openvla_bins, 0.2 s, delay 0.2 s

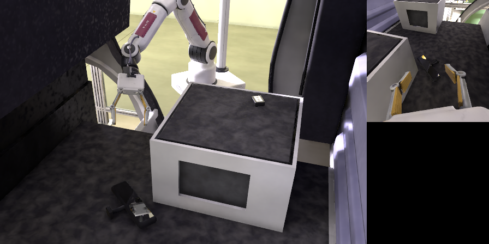R -195 -3 1361, 3 95 -32, -98 -4 -20, 102. Camera 994, 0 -84 -54

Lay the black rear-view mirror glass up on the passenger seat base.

122 162 131 141 109 121 181
